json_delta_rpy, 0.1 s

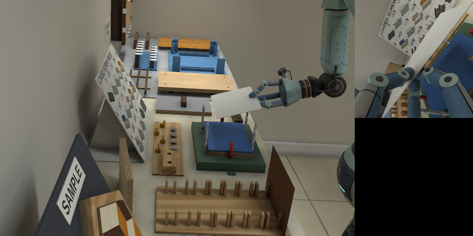R 360 -227 180, 96 14 -24, -24 -4 -97, 0, tips 0 -7 146, 6 4 145, -6 4 146. Base. Camera 473 1139 671, 9 -91 -40, -99 -12 7

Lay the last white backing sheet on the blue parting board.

{"arm": {"position": {"x": 5.9, "y": 3.5, "z": -9.6}, "rotation": {"roll": -0.9, "pitch": 2.1, "yaw": 0.4}, "grip": 0.05}}
